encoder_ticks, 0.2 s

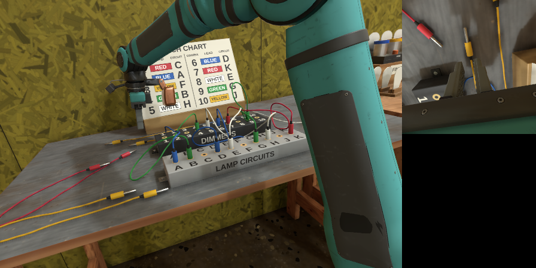R joints -12 12 91 5 73 114, 772 169 79, 4 10 -99, 97 -23 1, 18. Camera 4 355 312, 81 -46 -36, -53 -84 -11
1914,2189,3087,2108,2878,3344,18

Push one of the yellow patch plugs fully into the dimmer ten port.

1913,2190,3090,2107,2875,3347,18
